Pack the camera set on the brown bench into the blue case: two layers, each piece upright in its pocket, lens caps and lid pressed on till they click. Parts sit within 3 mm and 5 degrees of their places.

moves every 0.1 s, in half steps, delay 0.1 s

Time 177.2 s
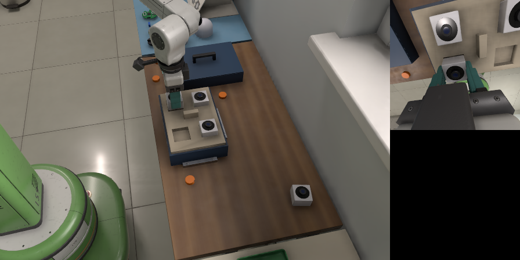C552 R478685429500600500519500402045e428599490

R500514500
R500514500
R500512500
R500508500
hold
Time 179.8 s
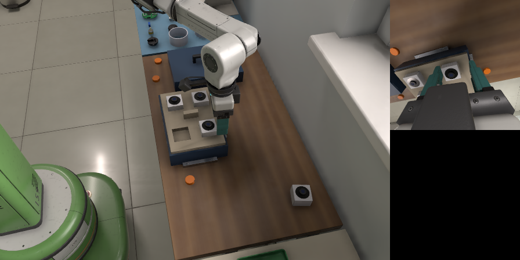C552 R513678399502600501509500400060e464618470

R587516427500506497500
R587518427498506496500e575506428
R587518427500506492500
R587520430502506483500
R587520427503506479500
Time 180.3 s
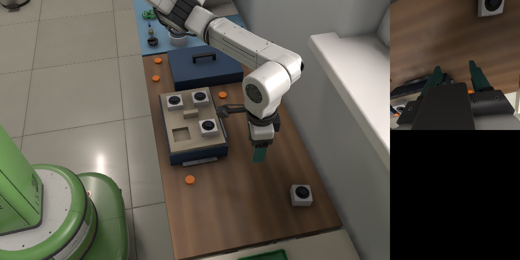C552 R535683379505600501504500400060e485622450

R588520429504506477500
R584518433504506477500e557482436
R576516439503506476500e549480442
R564514450503506479500
R549518463502504483500
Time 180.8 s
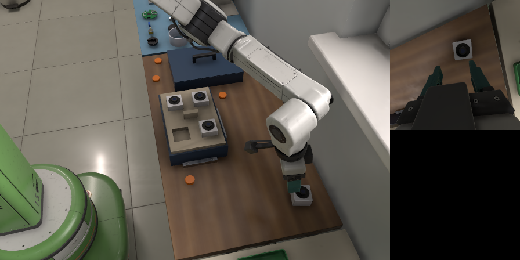C552 R556688361523597504499504400060e500619431

R534518477501504487500
R521516489
R511510497500502494500
R506504500500500497500
hold
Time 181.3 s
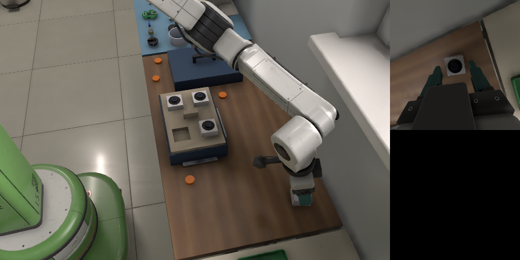C552 R562693357530595504497505400060e503618424

hold
hold
hold
R500510503499500507500
R500524503498500514500
R501530501497500516500
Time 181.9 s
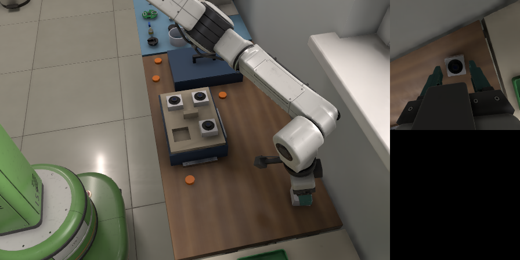C552 R562694357527596504497505400060e503618424

R500530500496500513500
R499526501495500520500
R499518501494500527500
R500506500495500520500
hold
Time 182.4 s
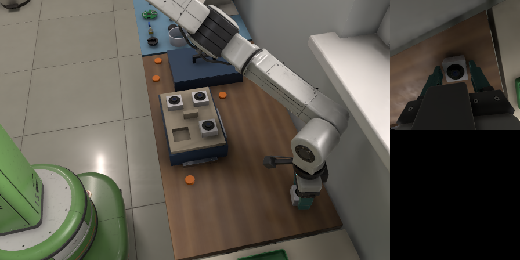C552 R562701357509600500497501400060e505616418

hold
R500498500500500500460
R500500500500500500460
R500500500500500500460
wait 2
R499498499500500500460
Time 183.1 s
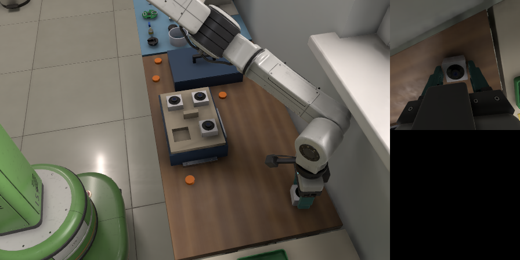C552 R562701357507600500497500400052e506616416

R500498500500500500490
R500500500500500500490
R500500500500500500490
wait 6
R499488501502500489500
R495476503503500479500e488508535
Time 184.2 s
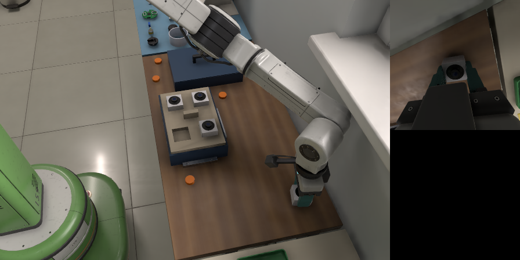C552 R562701357507600500497500400045e506616416

R479464511505498480500
R463456520502496489500
R439458532499494501500
R422466543496494513500
R412470547497494519500e455518559
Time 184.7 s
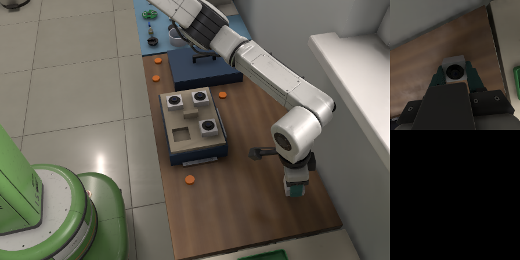C552 R555692361519598502500502400045e499620430

R411470549498492520500e454514558
R411470549499492513500e446514557
R411470549500494506500e439514559
R411470549500494503500e438508560
R409470550502494504500e441502560
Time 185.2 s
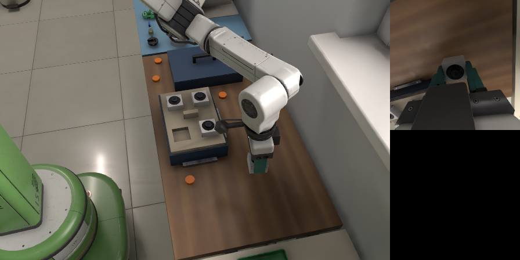C552 R529683375509600500506499400045e481625449

R409470550502494504500e444494560
R409470550501494501500e445488561
R409474550501492501500e447482562
R409480550500492503500
R409488550500494503500
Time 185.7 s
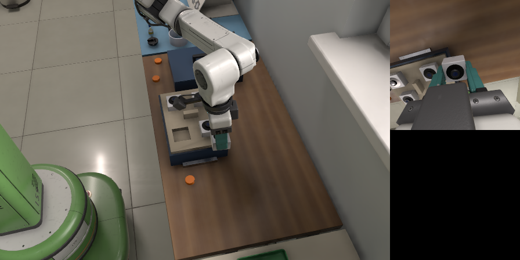C552 R508676387508600501512500401045e469622462

R409498550500494503500
R420514544501494501500
R437526535501494501500
R460532523
R480534514500498503500
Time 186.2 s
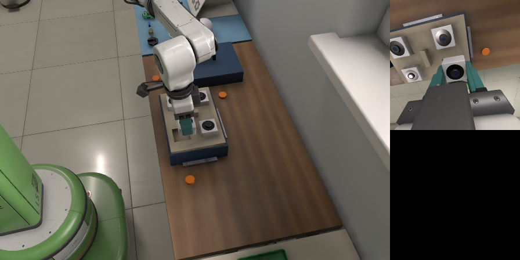C552 R486677398508600501517500402045e454615476

R490528505
R496516502
R499508501
hold
hold
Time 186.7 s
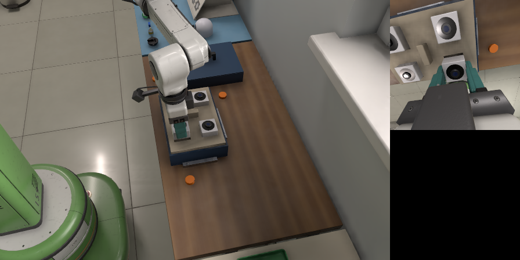C552 R483683400506600501518500402045e452614477

hold
R500504500
R501510499500498500500
R501512499
R500512500
R500512500
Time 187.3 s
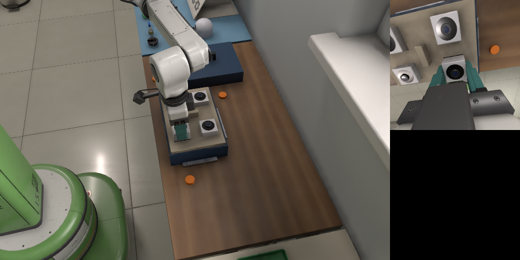C552 R484685400506600501519500402045e452615477

R500512500
R500512500
R500510500
hold
hold
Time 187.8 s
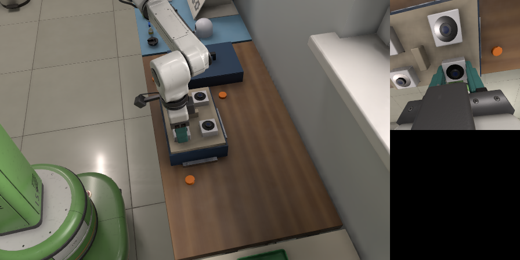C552 R484689400506600501519500402045e452615477

R499502499500500500510
R499502499500500500505
hold
hold
R500500500
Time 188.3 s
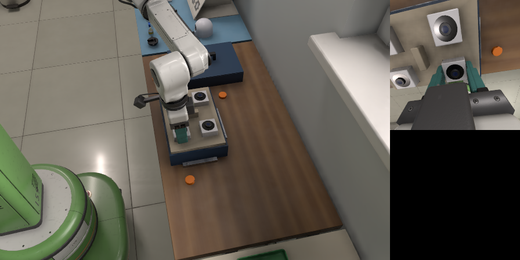C552 R484689400507600501519500402050e452615477

hold
hold
R500490500
R500476500
R501460496
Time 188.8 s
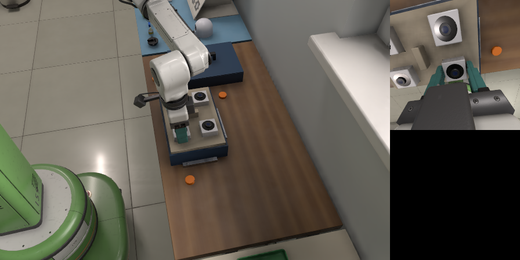C552 R484687400507600501519500402050e452615477

R502452486500500503500
R507460466
R511478443500500503490
R514500421
R518520411500500503500
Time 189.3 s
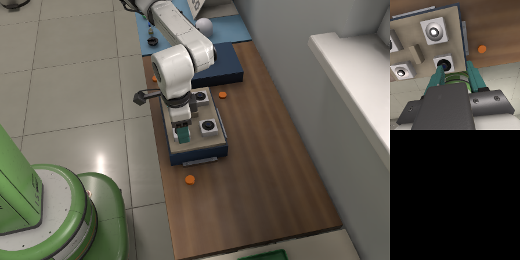C552 R485679391505600501519500402050e456619472

R517540416500500503500
R514554427499500501500
R510560450499500501500
R507560471499500501500
R503552484
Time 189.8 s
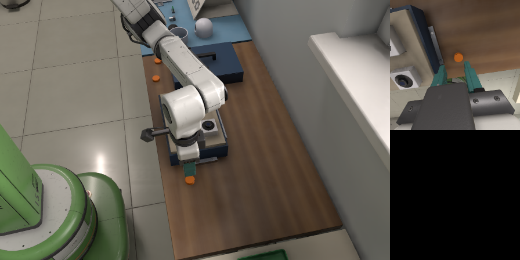C552 R489691373502600501519501402040e461631452

R501540490499500501500e491508489
R501526496497500503500
R500516500
R500508500
hold
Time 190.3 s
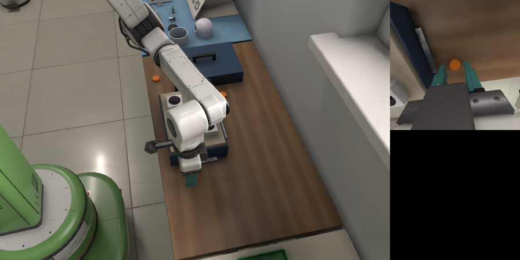C552 R489699371500600500519500402040e460633449

hold
hold
R500506500
R500514500
R500518500
R500516500
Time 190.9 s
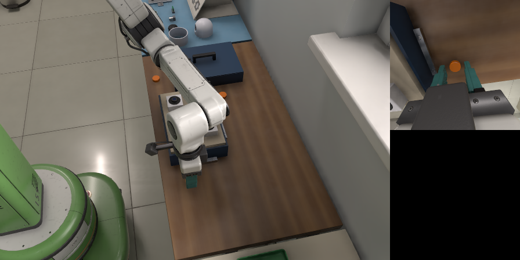C552 R489702371500600500519500402040e460633449

R500514500
R501510499
hold
hold
R499500501500500500460
hold
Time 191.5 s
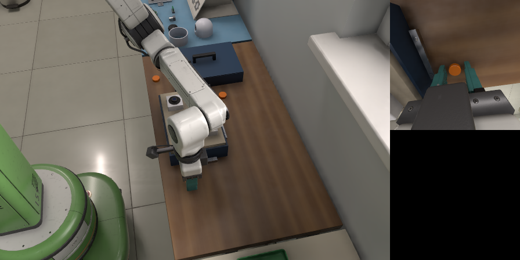C552 R490704371500600500519500402040e460633448

hold
hold
hold
hold
hold
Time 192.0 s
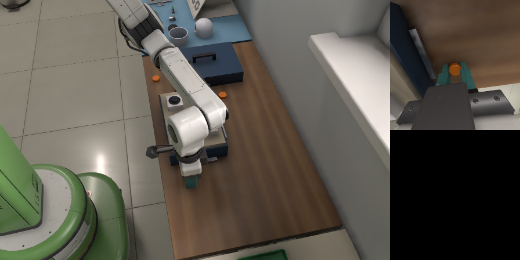C552 R490704371500600500519500402025e460633448

hold
R500486500
R500472503
R499448510
R495430520
R492418536
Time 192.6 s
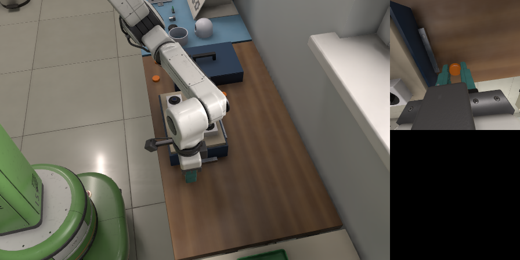C552 R489696373501600500519500402025e460632450

R489416552e494474551
R485428570e484462566
R482444583e477452576
R482464583
R484484572
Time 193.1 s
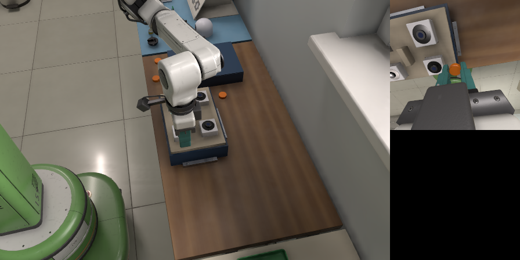C552 R486678389501600500519500402025e457623466

R489504554
R492518536
R497520519
R499516507
hold
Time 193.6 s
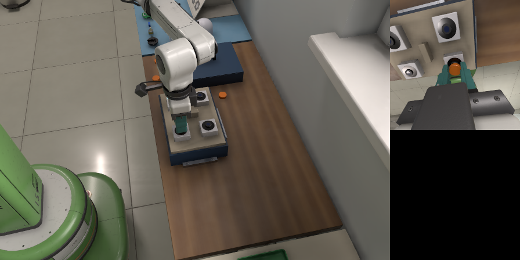C552 R484680400500600500519500402025e452615477

R500502500
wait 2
R500504500
R500510500500502500500
R500512500
R500510500
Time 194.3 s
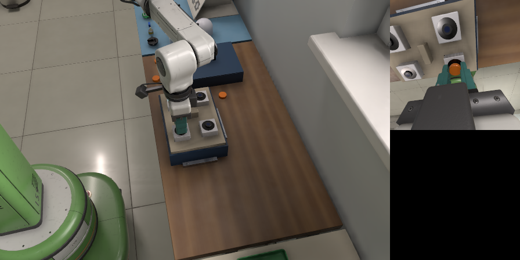C552 R484682400500600500519500402025e452615477

R499508499
R499506499
hold
R500502500
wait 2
R500506500
R500512500
R500516500
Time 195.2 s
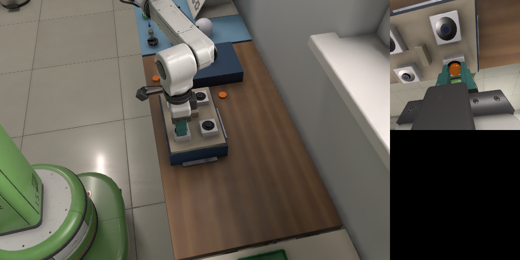C552 R484684400500600500518500402025e452615477

R500518500
hold
R500514500
R500508500
R500502500
R500496500
R500492500
R500492500
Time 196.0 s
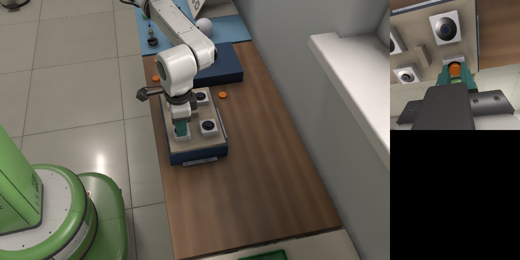C552 R484684400500600500518500402025e452615477

hold
hold
R500504500
R500508500500500500510
R499506499500500500505
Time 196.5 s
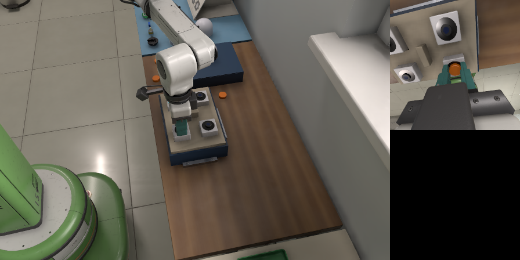C552 R484684400500600500518500402025e452615477

hold
R500500500
R501498501
R501488501
R502476504
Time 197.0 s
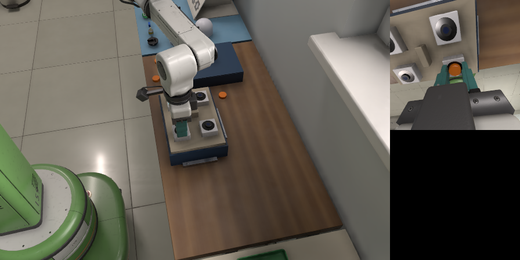C552 R484683400500600500519500402030e452615477

R508468515
R520466531
R535478553
R549492574500500500510
R556500588
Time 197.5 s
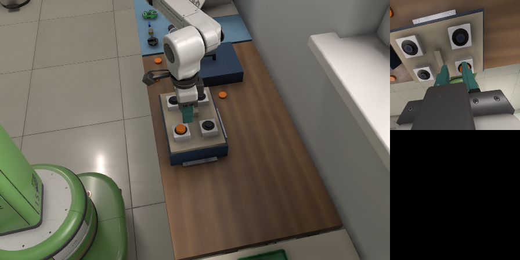C552 R489677409500600500518500402030e452610481

R557502592
R557502592
R559504590
R559508590
R557514589
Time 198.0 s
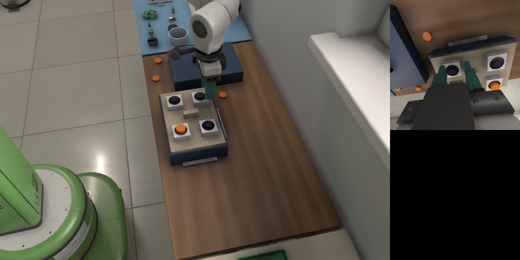C552 R505678433500600500518500402040e449599490

R553530582
R545548570
R531562546
R514568523
R505560507
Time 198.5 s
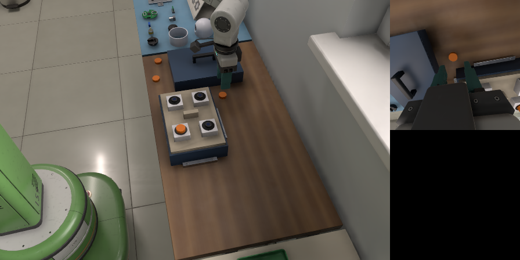C552 R516692451500600500519500402040e451599489

R501546501
R500532500
R499520499
R499508499
hold
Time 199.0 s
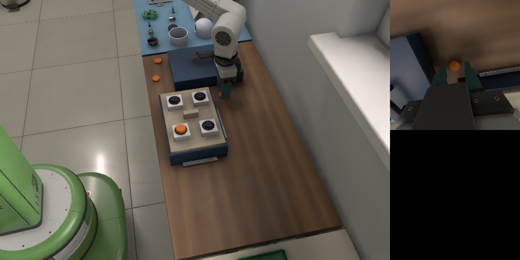C552 R517699451500600500518500402040e452603487

hold
hold
R499506501
R497514503
R499518501
R499518499
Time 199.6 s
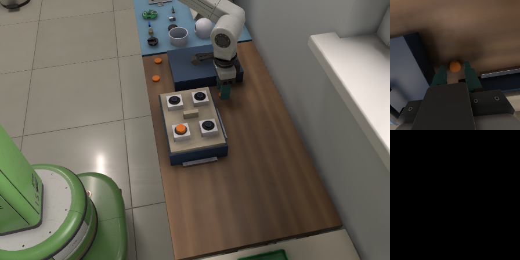C552 R516702451500600500518500402040e452604486

R499514499
R500508500
hold
hold
R500500500500498500460
hold
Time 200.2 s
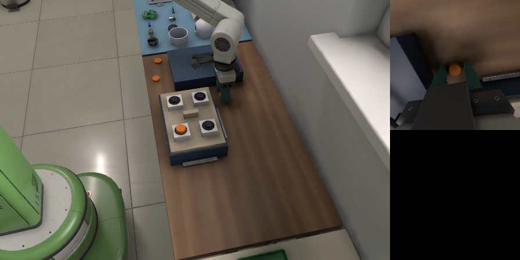C552 R516704451500600500518500402040e452605485

hold
hold
hold
hold
hold
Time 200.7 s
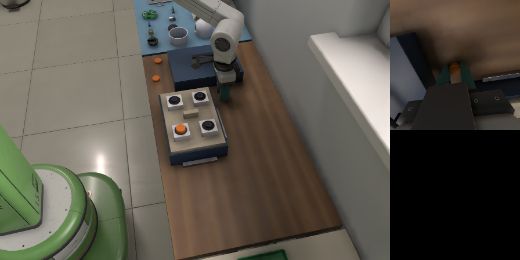C552 R516704451500600500519500402025e452606485

hold
R500488500
R500472500
R499446499
R494426495e494462527
R485414484
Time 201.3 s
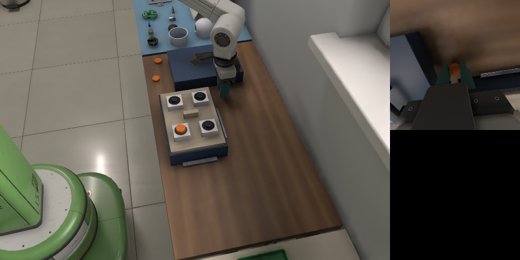C552 R516698451500600500519500402025e451603487

R472414472
R455430454
R441448439
R440470438
R447486445
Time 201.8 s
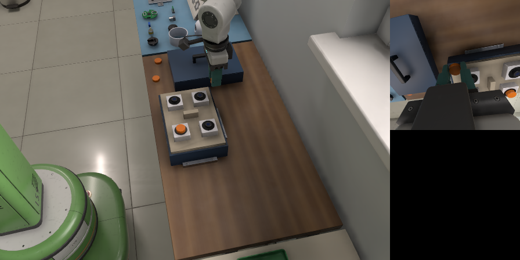C552 R507679442501600500519500402025e445596492

R462504461
R475518474
R486522485
R495516493
R499508499
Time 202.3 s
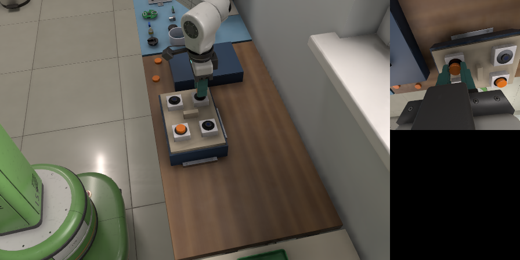C552 R498680432500600500519500402025e443599490

hold
hold
hold
R499504499
R499508499500502500500
R499510499
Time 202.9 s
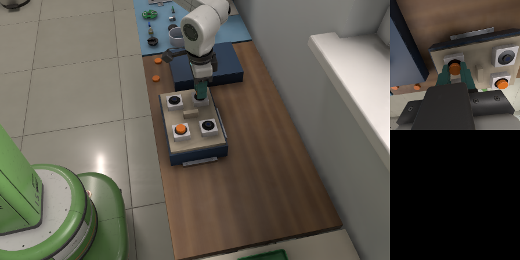C552 R498682432500600500519500402025e442600490

R500510500
R500508500
R500506500
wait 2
R500508500
R500512500
R500516500
